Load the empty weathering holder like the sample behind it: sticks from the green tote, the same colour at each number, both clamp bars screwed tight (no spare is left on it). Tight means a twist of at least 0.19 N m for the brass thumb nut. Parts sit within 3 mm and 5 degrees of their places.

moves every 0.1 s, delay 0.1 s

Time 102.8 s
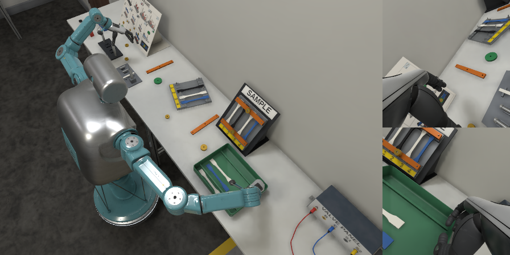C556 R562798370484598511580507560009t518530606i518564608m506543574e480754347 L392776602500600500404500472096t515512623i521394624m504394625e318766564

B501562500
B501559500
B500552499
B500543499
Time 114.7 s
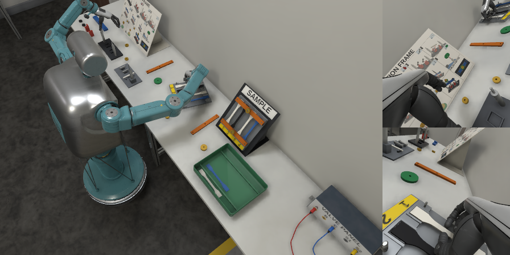C556 R495816544481598491473504596006t518532606i518561608m506543570e479767464 L370776634500600500404500472096t515512623i521394624m504394625e298766594

hold
Rm500500502
hold
R500499499
R500497499
R501494499
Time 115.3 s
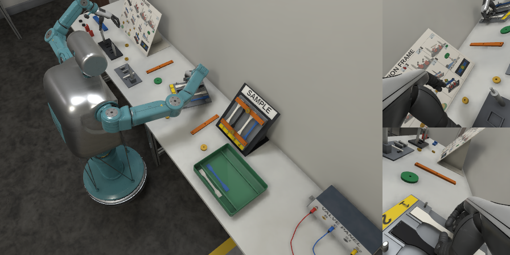C556 R495816544482598491473504596005t518532607i518562608m506543574e479767464 L370776634500600500404500472096t515512623i521394624m504394625e298766594

R501491498
R502489493500498500500
R505489484501497499500e507493485
R509491472501495499500t499494500i499505500e510495474
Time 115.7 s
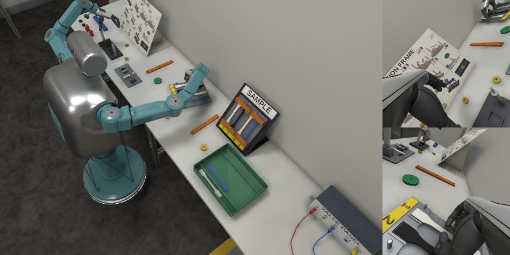C556 R496811540482598491471504596005t518532607i518562608m506543574e481765460 L370776634500600500404500472096t515512623i521394624m504394625e298766594

R513494459502494499500t499491500i499508499e512500465
R516497451502493500500e510502460
R517498448502492499500t500496500i500504500e507501459
R517499446502491499500e505501461
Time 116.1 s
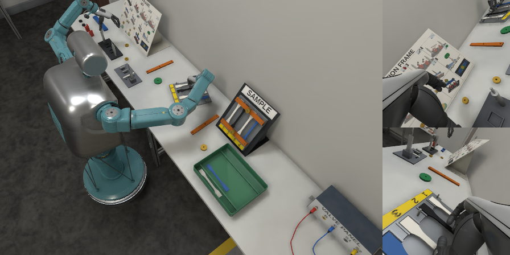C556 R503809521485599492462502593017t517524607i517570607m506543574e485765444 L370776634500600500404500472096t515512623i521394624m504394625e298766594

R517499446502491499500e503501463
R518499446502491499500e500500465
R517499446502491499500e499499468
R518499445502491499500e498499471
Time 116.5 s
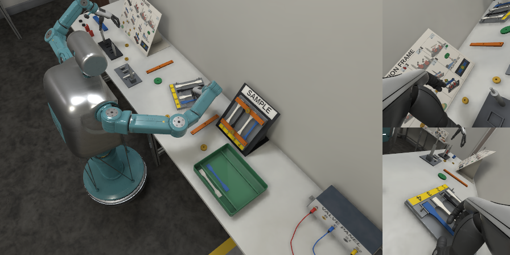C556 R510809499488599494450499587018t517524607i517570608m506543574e485765429 L370776634500600500404500472096t515512623i521394624m504394625e298766594

R518499445502491499500e497498474
R517499449502492499500e497497479
R514499455502493500500
R511499465501494500500
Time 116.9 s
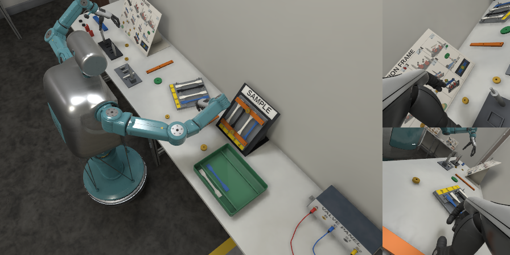C556 R517809477490599497441496580018t517524607i517570608m506543574e484764419 L370776634500600500404500472096t515512623i521394624m504394625e297766593

R508500476500496499500
R505500487500498499500
R502500494
hold
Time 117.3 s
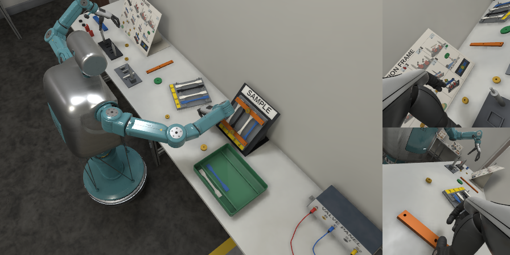C556 R519809470491600498437496578018t517524607i517570608m506543574e483764417 L370776634500600500404500472096t515512623i521394624m504394625e297766593

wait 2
R500504501
R501508501
R501515501
R501520501
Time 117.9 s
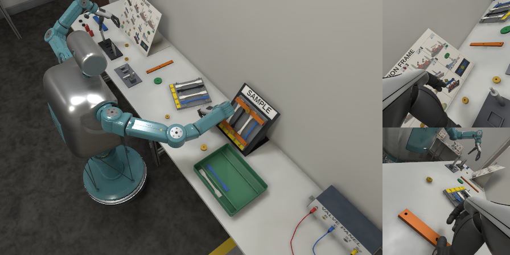C556 R520811471491600497438496578018t517524607i517570608m506543574e483765418 L370776634500600500404500472096t515512623i521394624m504394625e297766593

R501521501
R501519501
R500514501
R500509500
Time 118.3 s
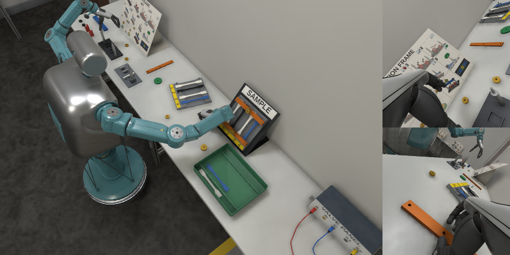C556 R520819471491600497437496578018t517524607i517570608m506543574e483769419 L370776634500600500404500472096t515512623i521394624m504394625e297766593

hold
hold
Rt500503500i500497500
Rt500505500i500495500
